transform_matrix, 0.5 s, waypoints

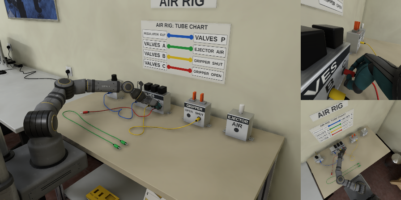R 654 -118 38, 60 -2 -80, -2 -100 0, 2, tips 13 27 90, 15 46 93, 5 37 53. Base. Camera -292 -836 602, 71 58 -40, 62 -78 -3
matrix: 0.796 -0.021 0.605 0.654 -0.015 -1.000 -0.015 -0.118 0.605 0.003 -0.796 0.038; gripper: 0.002; thumb: 0.013 0.027 0.090; index: 0.015 0.046 0.093; middle: 0.005 0.037 0.053
base: 0.000 0.000 0.000

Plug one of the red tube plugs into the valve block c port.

matrix: 0.797 -0.016 0.604 0.661 -0.010 -1.000 -0.013 -0.117 0.605 0.005 -0.797 0.037; gripper: 0.000; thumb: 0.017 0.047 0.078; index: 0.020 0.024 0.075
